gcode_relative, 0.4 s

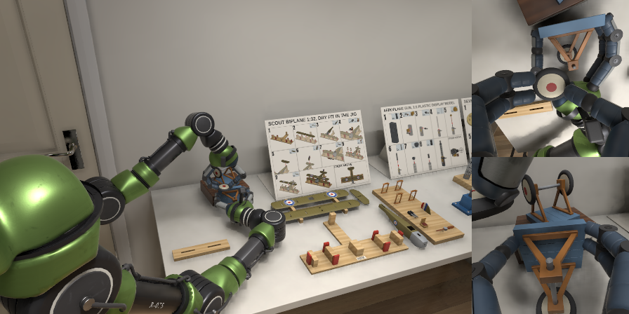R 773 -79 60, 70 71 -9, 71 -70 0, 78, tips 0 -47 145, 12 47 146, -12 47 146. L 715 -86 121, 0 -1 -100, 50 -87 0, 31, tips 0 24 128, 12 -24 131, -12 -24 130. Base. Camera -68 -562 728, 77 43 -47, 49 -87 2

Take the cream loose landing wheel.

T1 G91 G1 X0.1 Y-0.3 Z-0.1 A0.0 B0.0 C0.0 S63.2
T2 G91 G1 X11.0 Y-17.8 Z-23.2 A-0.1 B-0.2 C8.3 S15.9
T2 M100 (thumb) 0.0 -1.3 -0.3
